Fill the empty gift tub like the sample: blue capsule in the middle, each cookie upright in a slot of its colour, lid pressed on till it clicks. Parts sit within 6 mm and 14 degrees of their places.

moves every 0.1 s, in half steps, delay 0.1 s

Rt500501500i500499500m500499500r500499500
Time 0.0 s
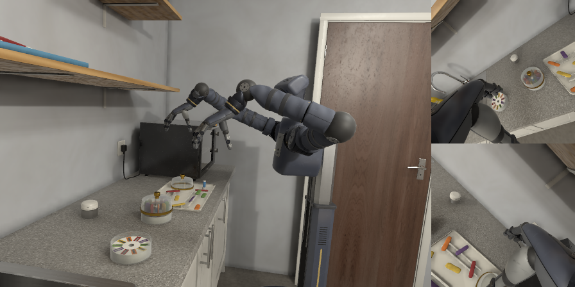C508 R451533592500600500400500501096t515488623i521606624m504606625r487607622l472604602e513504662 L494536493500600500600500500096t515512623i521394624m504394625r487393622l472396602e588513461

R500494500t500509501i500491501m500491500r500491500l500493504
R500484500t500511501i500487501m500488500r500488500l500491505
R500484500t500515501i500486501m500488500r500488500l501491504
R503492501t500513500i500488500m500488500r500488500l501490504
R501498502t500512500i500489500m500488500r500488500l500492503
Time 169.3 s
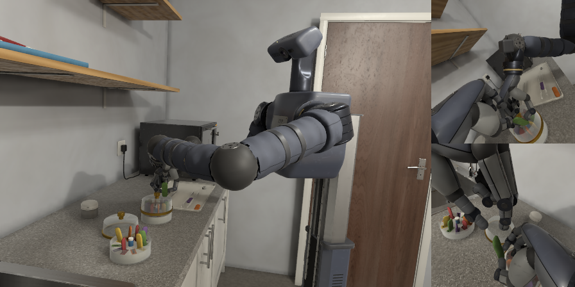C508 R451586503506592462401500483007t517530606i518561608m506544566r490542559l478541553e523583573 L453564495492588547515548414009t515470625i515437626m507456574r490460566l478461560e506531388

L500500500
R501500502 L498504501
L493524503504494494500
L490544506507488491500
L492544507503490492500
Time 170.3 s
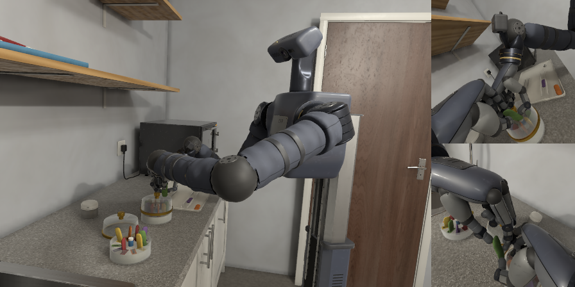C508 R452586503506592461401500483007t517530606i518561608m506543567r490541560l478541554e523583573 L451574497493586550522550416007t515469625i515438626m507456574r490460566l478461560e506538391

Lt500494500i501508499
Lt500495500
Lt500495500
Lt500496498i501504498
Lt500493497i501507497m500500497r500500497l501499498
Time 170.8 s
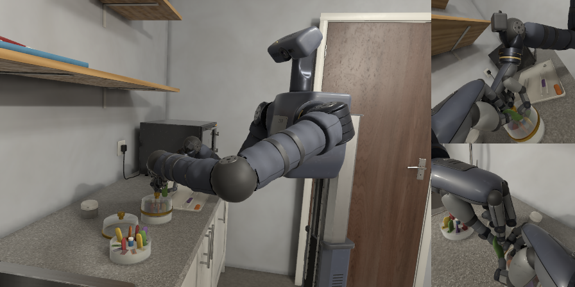C508 R452586503506592461401500483007t517530606i518561608m506543567r490541560l478541554e523583573 L451574497493586550522550416000t515463625i516446626m507456574r490460566l478461560e506539391

Ri501497499r500500501
Rt500501500i500499500r500500501 Lt501491498i502509498m500500497r500500497l501499497
Rt500499500i500501500r500500499 Li501508498m500500497r500500497
Rt500497500i499504500r500500499 Lm500500497l500500498
Rt499495501i499505500 Li501509497m500500497r500500497l500500498
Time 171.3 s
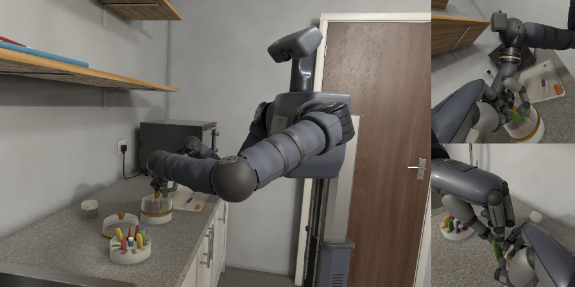C508 R452586503506592461401500483006t517531606i518560608m506543567r490541560l478541554e523583573 L451574497493586550522550416000t515462625i517447626m507456570r490459562l479460557e506539391

Rt499495500i499507500m500500501r500500501l500500501 Li501506498m500500497l500500498
Rt500498500m500500504r500500502l501499502
Ri500503500m500500505r500500503l501498503 Lt502490497m500500498r500499498l500499498
R501498502t501500500i500501500m500500505r500501503
R500494511r500500502l500499502 L502496499
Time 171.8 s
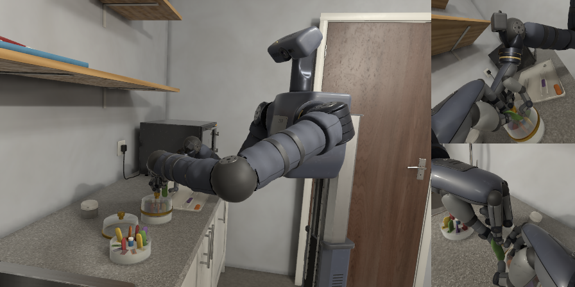C508 R452586503506592461401500483015t516526606i517568608m506543571r490541561l479539556e523583573 L451574497493586550522550416000t515463625i517449625m507456566r490459559l478460554e506539391

R498492522r500500502l500500502 L500492496
R502494532 L496486484
R509496539501494502500r500500502 L491480471e505486485
R522504549502474510500r500499501l500500501 L480482450491502499500e501470482
R534514557504456520500r500499501 L468488431480504499500
